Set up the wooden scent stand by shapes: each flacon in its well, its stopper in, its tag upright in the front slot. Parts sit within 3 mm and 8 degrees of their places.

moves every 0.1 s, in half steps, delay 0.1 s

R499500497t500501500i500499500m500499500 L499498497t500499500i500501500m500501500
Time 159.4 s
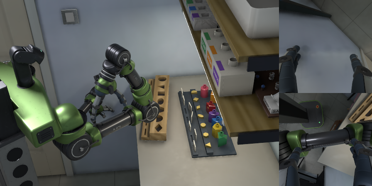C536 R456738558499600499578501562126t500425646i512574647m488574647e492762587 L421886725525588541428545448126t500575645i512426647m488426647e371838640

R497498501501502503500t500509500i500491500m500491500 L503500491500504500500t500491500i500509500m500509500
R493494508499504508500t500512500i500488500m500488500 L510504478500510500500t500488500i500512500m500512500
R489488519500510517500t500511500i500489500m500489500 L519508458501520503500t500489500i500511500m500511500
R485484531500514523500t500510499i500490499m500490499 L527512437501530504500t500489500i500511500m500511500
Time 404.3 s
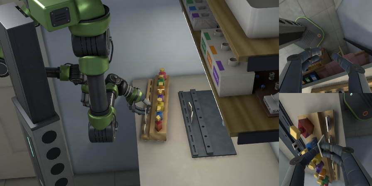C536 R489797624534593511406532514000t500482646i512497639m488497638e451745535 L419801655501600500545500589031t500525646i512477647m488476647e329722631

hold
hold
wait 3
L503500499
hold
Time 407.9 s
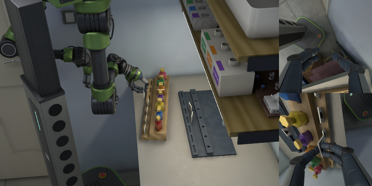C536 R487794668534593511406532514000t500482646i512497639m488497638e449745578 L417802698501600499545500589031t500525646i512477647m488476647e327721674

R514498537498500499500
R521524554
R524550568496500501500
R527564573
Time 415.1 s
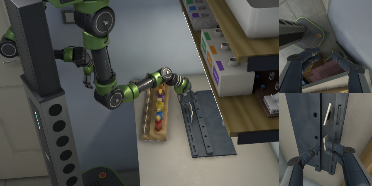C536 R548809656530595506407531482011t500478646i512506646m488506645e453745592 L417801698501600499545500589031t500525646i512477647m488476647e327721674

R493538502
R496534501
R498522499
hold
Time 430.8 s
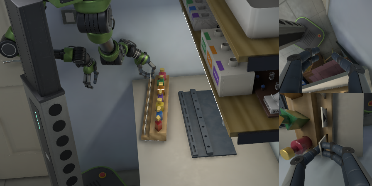C536 R497808721532595495405532505000t500483646i512499640m488498640e455725646 L417802698501600499545500589031t500525646i512477647m488476647e327721674

hold
R501498498
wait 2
R501500498
R501504498
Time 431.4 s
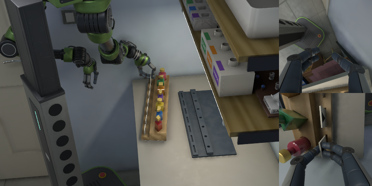C536 R497809721532595496405532505000t500483646i512499640m488498640e455724647 L417802698501600499545500589031t500525646i512477647m488476647e327721674

R501506498502500501500
R501510496
R501510498
R499508502
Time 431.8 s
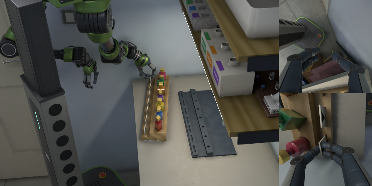C536 R498811721532595496405532505000t500483646i512499640m488498640e456724648 L417802698501600499545500589031t500525646i512477647m488476647e327721674

R499506502504500499500
R498508499511500500500
R500510494515500499500
R500510489518500498500
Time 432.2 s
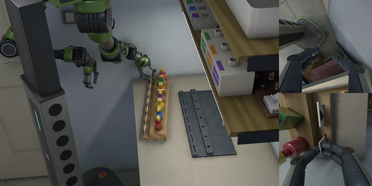C536 R498812722532595498405532506000t500483646i512499640m488498640e456723648 L417802698501600499545500589031t500525646i512477647m488476647e327721674

R500510489518500498500t500502499i500496496
R499510491t500503498i500494496
R499510496t500505498i500493495m500493496
Rt500508497i500492495m500495497
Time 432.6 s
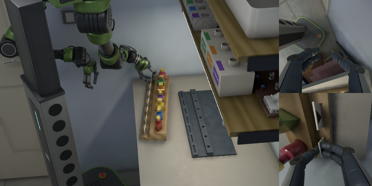C536 R497814720532594507406532509000t500481646i512498638m488497639e455728642 L417802698501600499545500589031t500525646i512477647m488476647e327721674

Rt500512496m500496497
Rm500497498
hold
hold
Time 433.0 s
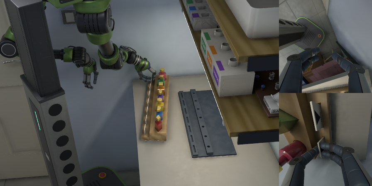C536 R497815721533594508406532509000t500481646i512497638m488496638e455728642 L417802698501600499545500589031t500525646i512477647m488476647e327721674

Rt500493500i500506504m500506504
Rt500494499i500508504m500508504
Ri500508504m500509504
Rt500496499i500506503m500506503
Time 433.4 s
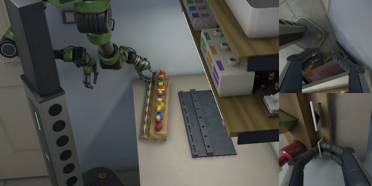C536 R497815721533594508406532509005t500478646i512500640m488500641e455728642 L417802698501600499545500589031t500525646i512477647m488476647e327721674

Rt500497501i500501502m500501502
Rt500497502
Rt500499502i500499501m500499501
Rt500500502i500501501m500500501
Rt500500502i500501502m500501501
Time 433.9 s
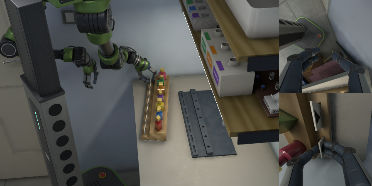C536 R497815721533594508406532509011t500477647i512505644m488505644e455728642 L417802698501600499545500589031t500525646i512477647m488476647e327721674

Rt500500501i500501501
hold
Rt500499498
Rt500497498
Rt500496498
Rt500496498
Rt500496499
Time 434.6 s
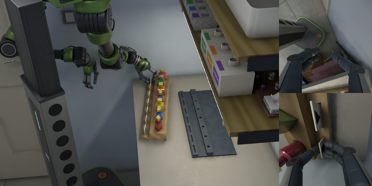C536 R497815721533594507406532509012t500477645i512506644m488505645e455728642 L417802698501600499545500589031t500525646i512477647m488476647e327721674

R501494496t500496501
R501488496t500500502
R501476496t500504502
R501460496t500504502
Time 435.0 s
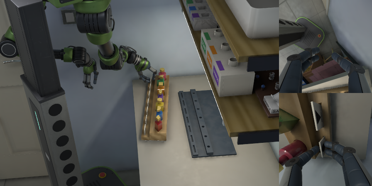C536 R497814721533594507406532509012t500476645i512506644m488505645e455729641 L417802698501600499545500589031t500525646i512477647m488476647e327721674

R501434492501502503500
R504412484501506503500t500500501i500500501
R509400463501508504500t500499500m500501501
R517400442500510506500
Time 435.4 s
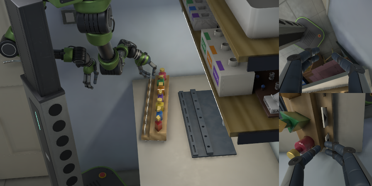C536 R498803719532595507406531511010t500479646i512506645m488505645e455732636 L417802698501600499545500589031t500525646i512477647m488476647e327721674

R527420412499512508500t500499499
R535442391499512508500
R539468374499514508500
R541482368501514509500
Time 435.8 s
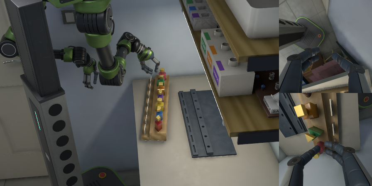C536 R502790705528596505405526517011t500478646i512506645m488506646e455739623 L417802698501600499545500589031t500525646i512477647m488476647e327721674

R542492366500516511500
R542496366500516511500
R544496367499518510500
R542496366499518510500
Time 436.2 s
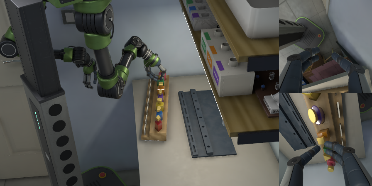C536 R509788683522597504406520526011t500478645i512506645m488506646e455743606 L417802698501600499545500589031t500525646i512477647m488476647e327721674

R543496369499518510500
R541498368500518511500
R541496368500518511500
R542496366499518510500
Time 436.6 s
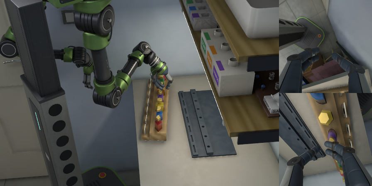C536 R516788661516599502408514536011t500478645i512506645m488506646e452745592 L417802698501600499545500589031t500525646i512477647m488476647e327721674

R544496367499516510500
R544496367499516510500
R544496367499516510500
R541496368499516508500
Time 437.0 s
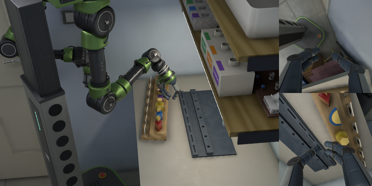C536 R523787638509600501411508545011t500478645i512506645m488506646e446745584 L417801698501600499545500589031t500525646i512477647m488476647e327721674

R541496368499516508500
R541498368499514508500
R541500374500512506500
R538504382498510506500
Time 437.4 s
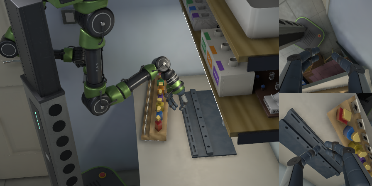C536 R530787616503600501415503552011t500478645i512506645m488506646e440745582 L417801698501600499545500589031t500525646i512477647m488476647e327721674

R531510401499510504500
R525516420499508504500
R515522446
R510522467
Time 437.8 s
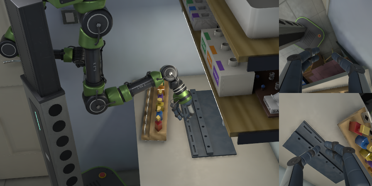C536 R535789600500600501418500557011t500478645i512506645m488506646e439745585 L417801698501600499545500589031t500525646i512477647m488476647e327721674

R505516485
hold
hold
hold
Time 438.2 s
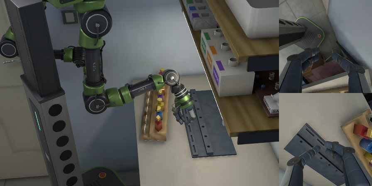C536 R536791597500600501418500557011t500478645i512506645m488506646e439745585 L417801698501600499545500589031t500525646i512477647m488476647e327721674

Rt500502500i500513501m500513501 Lt500504500i500496500m500496500
Rt500494500i500522501m500521501 Lt500512500i500488500m500488500
Rt500485500i500528501m500528501 Lt500514500i500486500m500486500
Rt500483500i500523500m500523500
Rm500514500
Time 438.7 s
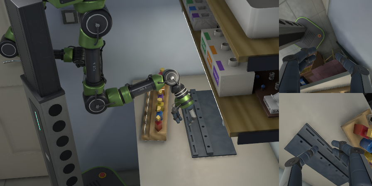C536 R536791597500600500418500557042t500469646i512528647m488528647e439745585 L417801698501600499545500589053t500536646i512466647m488465647e327721674

Lm500498500
hold
Ri500501500
hold
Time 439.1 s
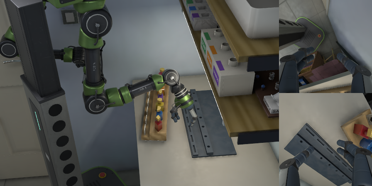C536 R536791597500600500418500557059t500461645i512538646m488537647e439745585 L417801698501600499545500589060t500539646i512462647m488462647e327721674

hold
hold
hold
hold
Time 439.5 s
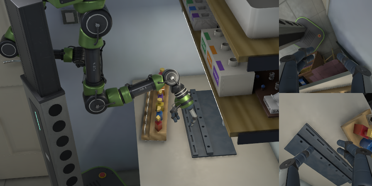C536 R536791597500600500418500557060t500461645i512538646m488538647e439745585 L417801698501600499545500589060t500539646i512462647m488462647e327721674

hold
hold
hold
hold
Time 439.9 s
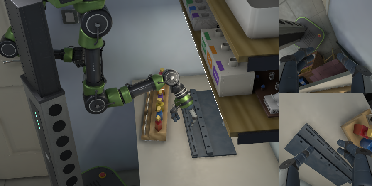C536 R536791597500600500418500557060t500461645i512538646m488538647e439745585 L417801698501600499545500589060t500539646i512462647m488462647e327721674

done
